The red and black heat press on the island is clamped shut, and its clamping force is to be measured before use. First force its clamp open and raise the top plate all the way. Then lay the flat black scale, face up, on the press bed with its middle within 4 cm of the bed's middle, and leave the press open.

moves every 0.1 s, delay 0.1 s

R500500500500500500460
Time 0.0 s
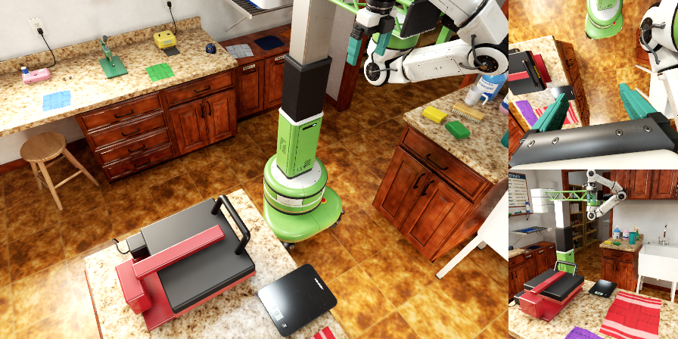C547 R580618463500600500586500550094e651601441

R497503498500500501500
R492509496499499502500
R485517492499499503500
R479524488499498505500
R473531484500498507500
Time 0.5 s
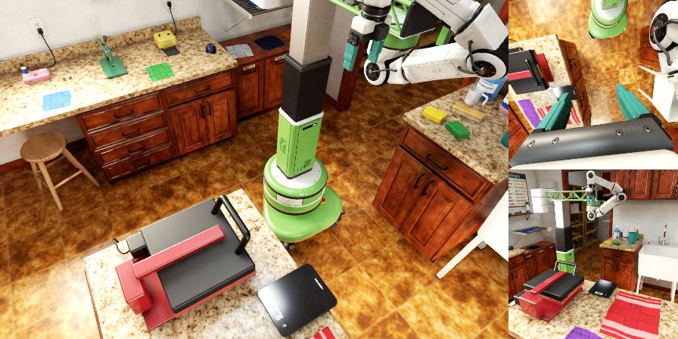C547 R576622461498600499586502551082e650603439

R469536481499498508500
R466538480498497508500
R466539480498497509500
R466539480498497509500
R466539480498497509500
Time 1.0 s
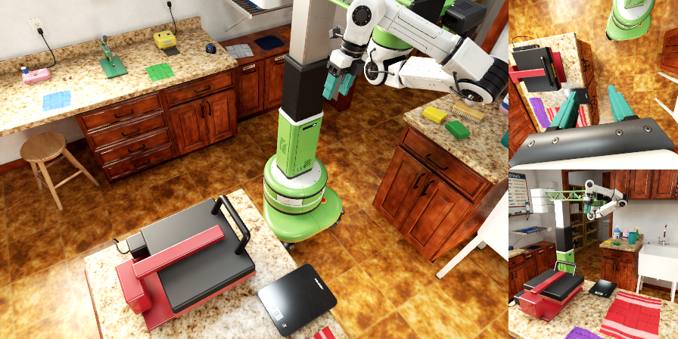C547 R558643450483599497582516555054e645615430

R466538480498497509500
R466538480497497508500
R466538480497497508500
R466538480497498508500e486535487
R467538479497498508500e486535489
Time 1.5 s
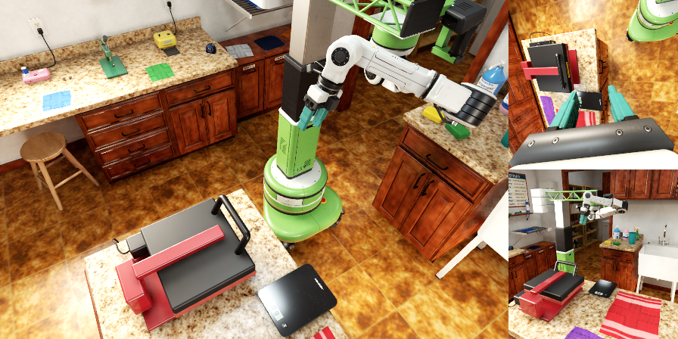C547 R541664440470595492576529559054e639629423

R466539479496497508500e486533491
R466538479496497508500
R466538479496497508500
R467538478495497507500
R467538478495498506500
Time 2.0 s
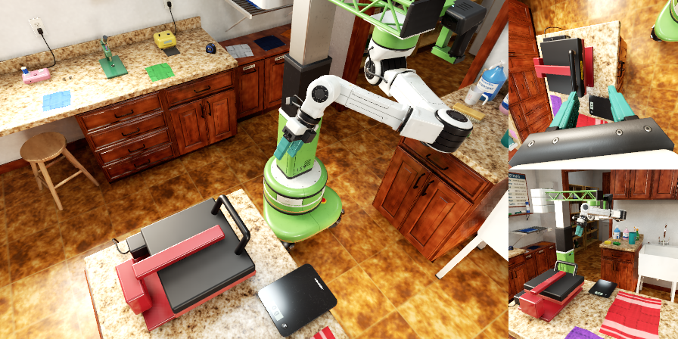C547 R523684429458590485569542560054e630646418

R467538479495498506500
R467539479494498506500
R467538478492500505500
R467538478491503504500
R468536479489505505500
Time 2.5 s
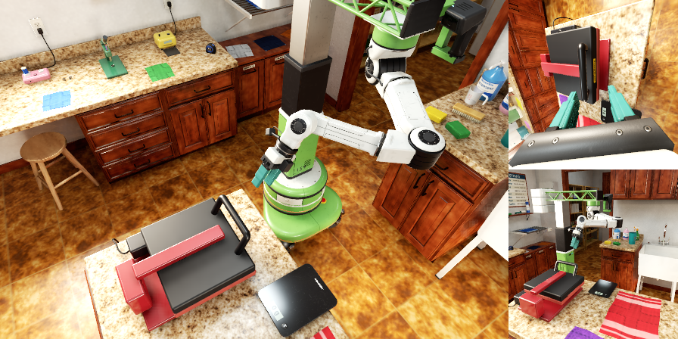C547 R507702419452584476564553556054e620662417

R469534480487507507500
R470532481487507508500
R471530481489504508500
R474528483492502506500
R477525485
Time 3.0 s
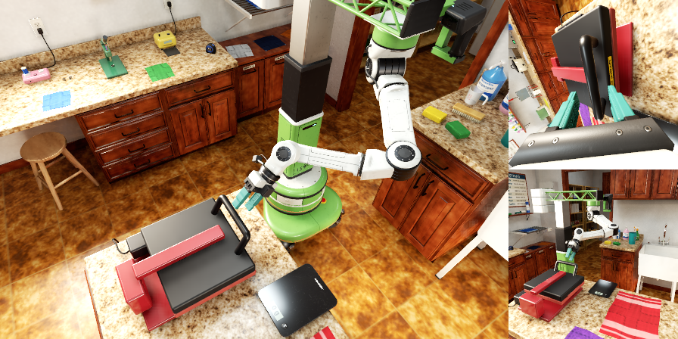C547 R489722408439571465561570537054e611677420

R481521487
R484517489500499500460
R487514492500499500460
R489512494499500501460
R493508496
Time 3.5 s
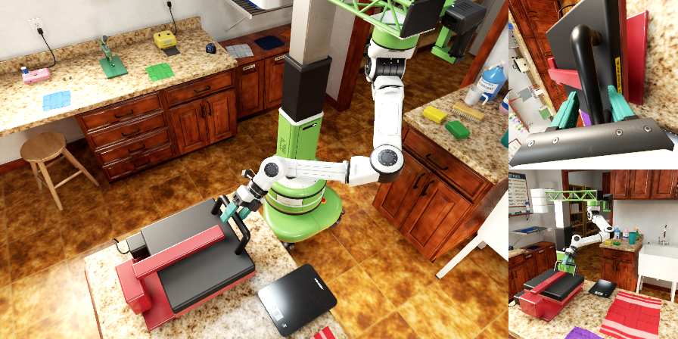C547 R481732403438570464560571535053e602684423

R497503498500500500460
R499499499500500500461
R500499500500500500500
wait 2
R499493499
R498488499
R497482498500500501500
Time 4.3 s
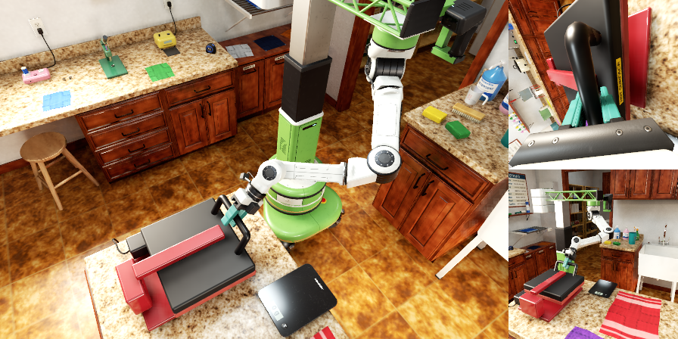C547 R479734402438570464560572535029e601685424

R496477498
R495471497499500502500
R494467496
R493463496
R493463495
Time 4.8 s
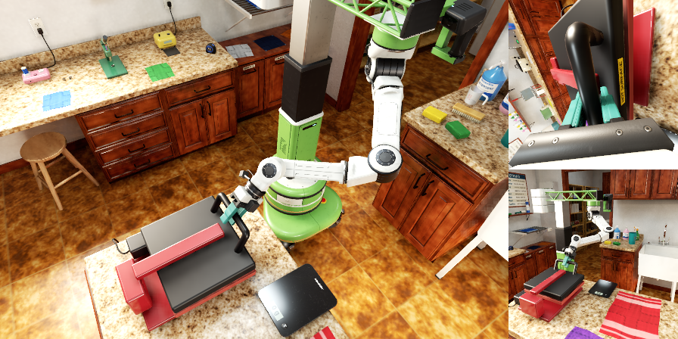C547 R479729401438569464560572535029e601684424

R493457496499500502500
R491454495
R489452494498500503500
R487452493
R485450491498500503500
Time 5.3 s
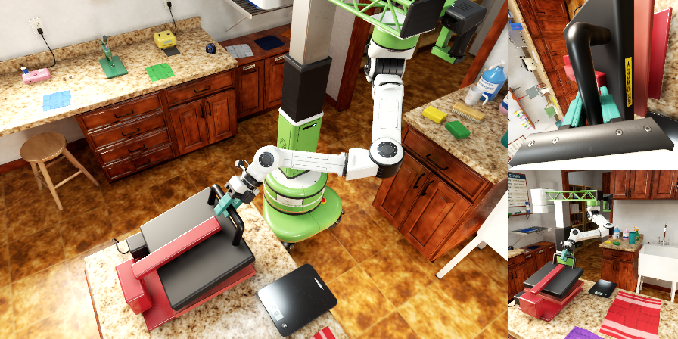C547 R475714399436568463559574534029e598675421

R483450490
R481451489498499503500
R479451488
R478453487498499503500
R476454486498499503500
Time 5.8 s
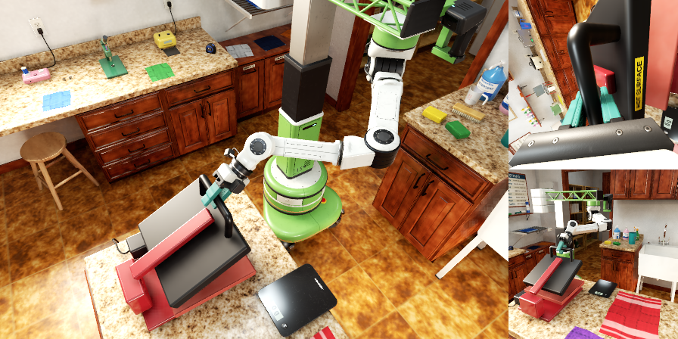C547 R467696394435566463557575533029e591664421

R473462484498499503500
R473457484497499503500
R473459483498499503500
R471460482498499504500
R471463483497499504500
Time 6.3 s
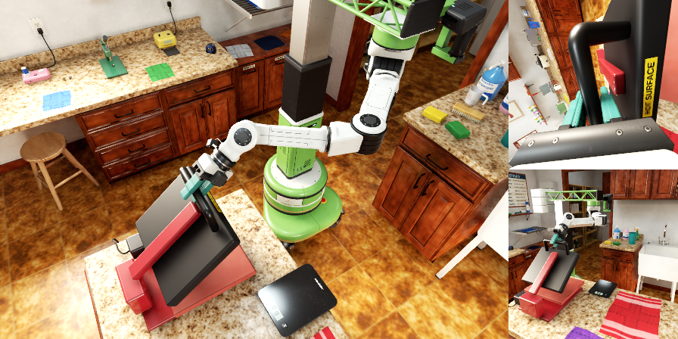C547 R455680388433564462555577532029e580654424

R470466483497499504500
R473470484
R476474486498499503500
R478484487
R483481490498499503500
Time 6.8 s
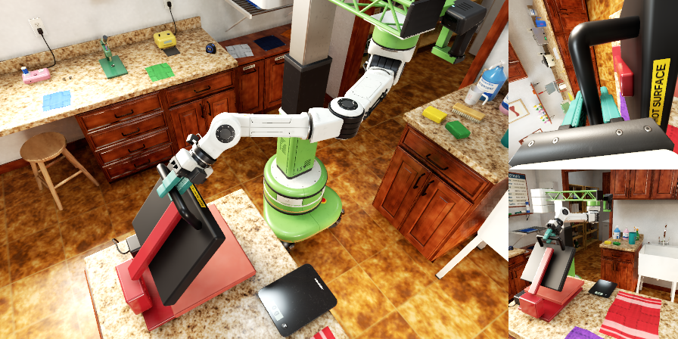C547 R443670381431562461554579531029e564647433

R486483491498499503500
R486483491
R487485492498499503500
R488486493
hold
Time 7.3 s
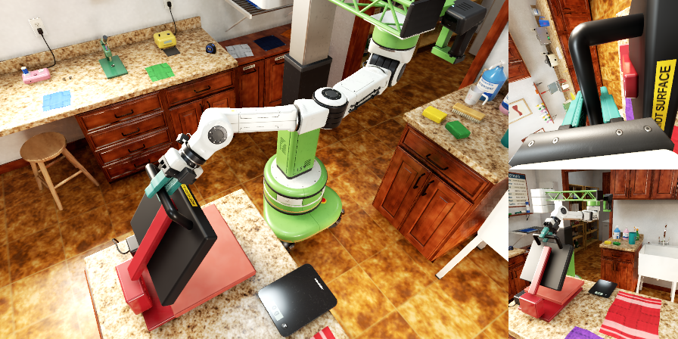C547 R438666378430560461552580530029e554644441

R494496496498499502520
R496497497
R498498498
R499499499
hold
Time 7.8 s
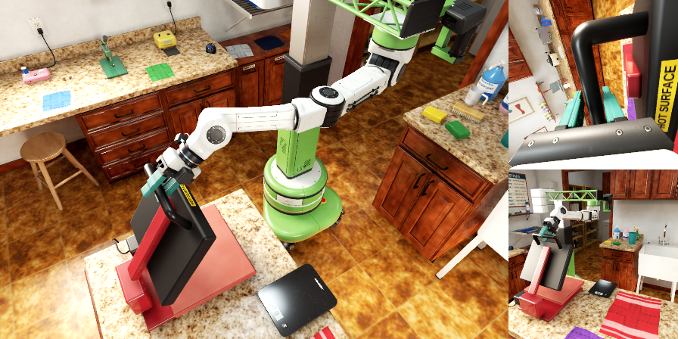C547 R437666377430559460551581529040e552644442

R500500500500499500500
R500499499
R501499500
R501499500
hold
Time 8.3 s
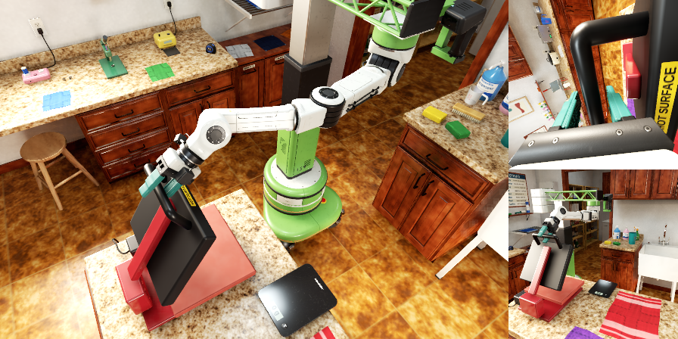C547 R437666377430559459551581529049e552645442

hold
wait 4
R499499501
hold
hold
R500499500
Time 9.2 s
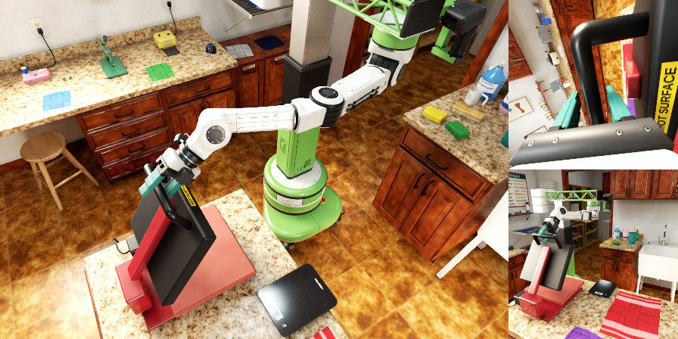C547 R437666377430559459551581530049e552645442

hold
R503497502
R508492505
R516487509
R522482514
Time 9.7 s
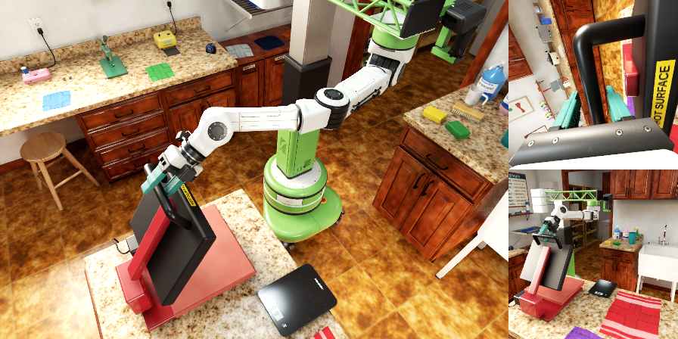C547 R439664378430559459551581529049e555644440

R527483515503498503500
R530487515508493508500
R535493514512489512500
R541496514515488514500
R547499513516489516500
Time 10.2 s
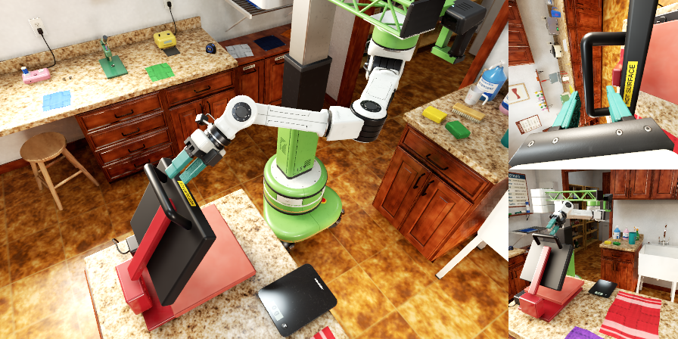C547 R455657386428555458536582544049e577644426

R551502511516489517500
R553506509517490517500
R552509508517491517500
R552513506517491518500
R551518504517492518500
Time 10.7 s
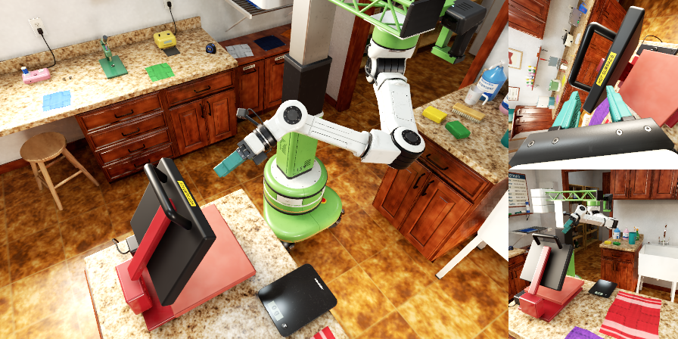C547 R482660392420544458502571571049e605662418

R550522502517493518500
R548525501517493518500
R546528499518493518500
R544532498518494517500
R541535497518495517500
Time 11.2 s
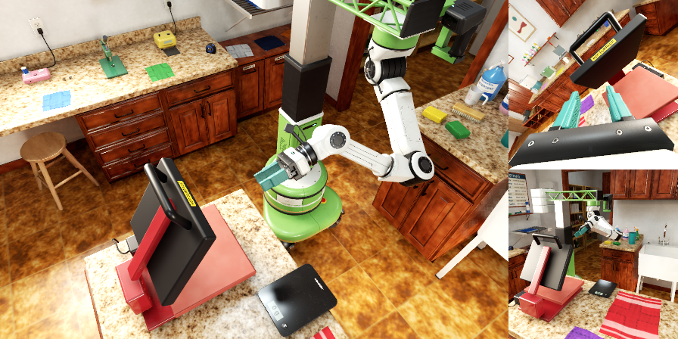C547 R507672392414530459473541587049e628695428

R539537496518496517500
R537539495518496517500
R535541494518496516500e518540551
R532543493518497515500
R531543492518497514500
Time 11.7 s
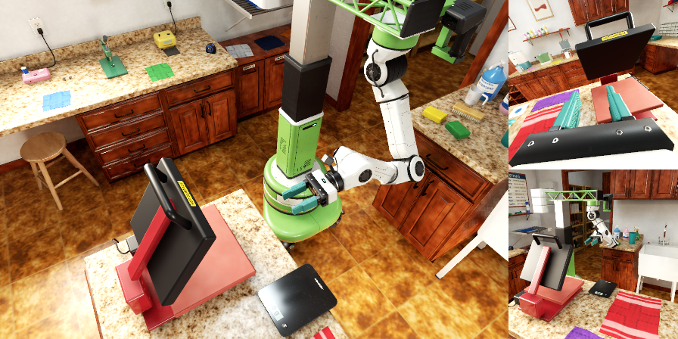C547 R527693390410516459459501591049e641722454

R530545492518497514500
R530545492519497513500
R529546491519497512500e515507527
R528546491519497512500
R528547491520497512500
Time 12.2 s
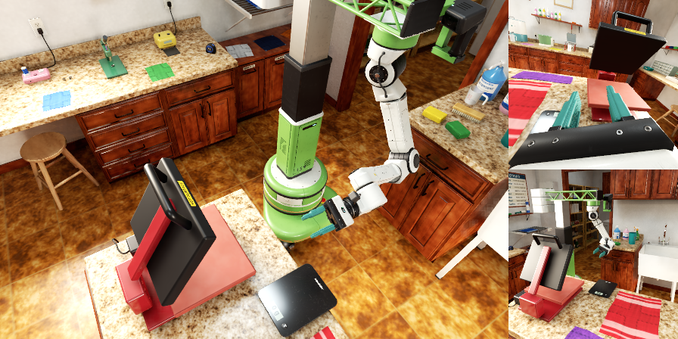C547 R543717385409507458459460582049e648732474

R527547491521497512500
R527548490521497511500
R527547490522497511500
R527546491522497511500
R525544492522497511500
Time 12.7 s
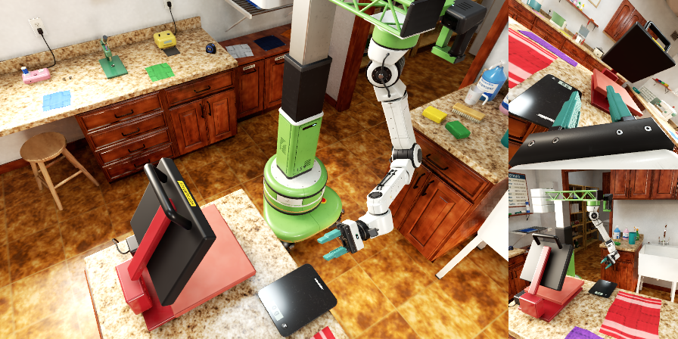C547 R556739381411504455466428560049e653733481

R523542492523497511500
R521540492523497512500
R518537493522497512500
R513534494521497512500
R508528495519498512500
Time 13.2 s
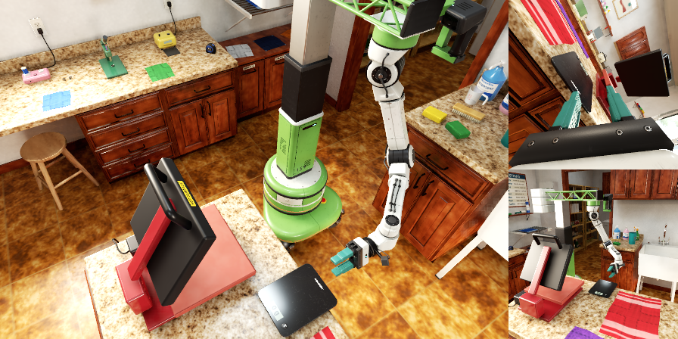C547 R569763376413504451485403520049e648735483

R503521496516499511500
R501513497511499508500
R500506499
hold
R500500500500500500500
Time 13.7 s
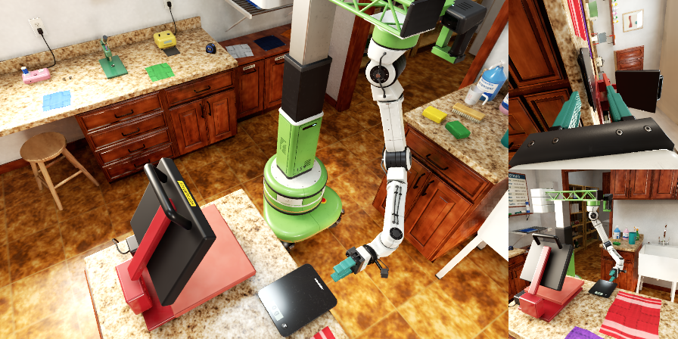C547 R570771375413501450499400500049e644736479

hold
hold
R493502496500500500496
R487504493
R482505490
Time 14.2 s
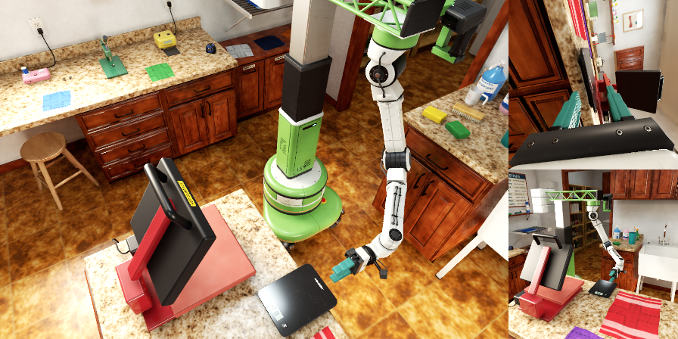C547 R568772374413501450499400499049e643735478

R481504489
R482503490
R485502491
R487502492
R487502493500500499460
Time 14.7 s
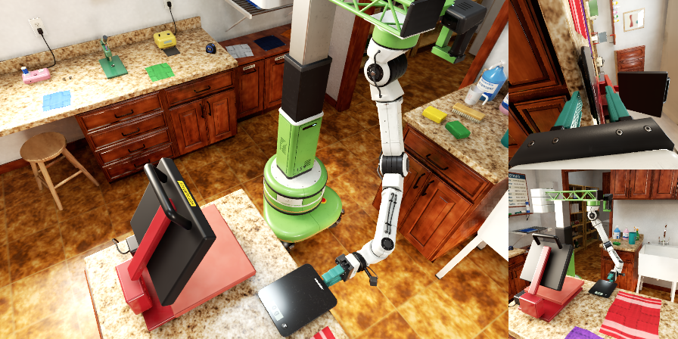C547 R559774369413501450499400500045e637733470

R488501493500500500460
R490500494500500500464
R494500496
hold
hold
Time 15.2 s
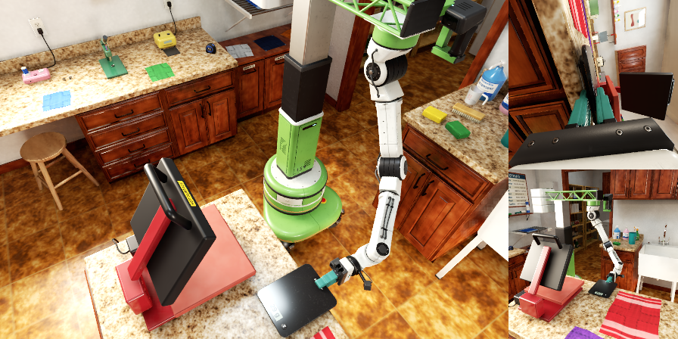C547 R555775366413502450498400499016e633732465

hold
R499492501
R499484500
R500475500
R501469500
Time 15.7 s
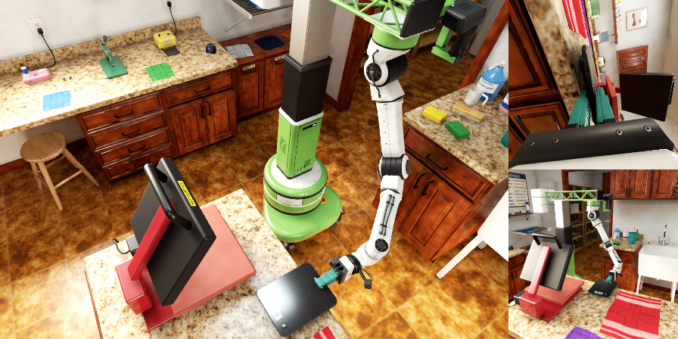C547 R554771366413504450497400498016e636732465

R500461501
R500454501498500503500
R500454501
R500458501
R499468502499501502500e520486492
